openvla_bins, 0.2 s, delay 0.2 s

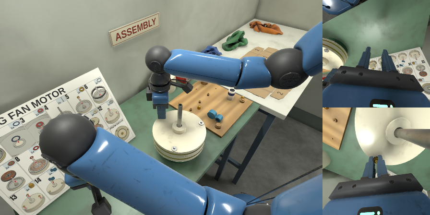R 2 22 681, 4 70 71, -1 71 -70, 12. L -135 180 452, -1 60 80, -96 22 -17, 34. Base. Camera 618, -3 -71 -71

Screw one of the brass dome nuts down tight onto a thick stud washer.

128 128 128 131 188 189 0 128 128 128 128 128 128 92 128 128 128
